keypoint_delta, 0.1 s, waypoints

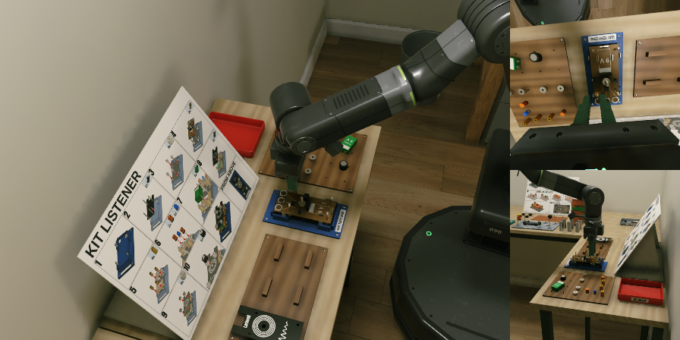R 16 920 704, 0 100 0, -31 0 -95, 17. Camera 995, -6 78 63, 100 8 0

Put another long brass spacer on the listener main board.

R494487531501500505499499496
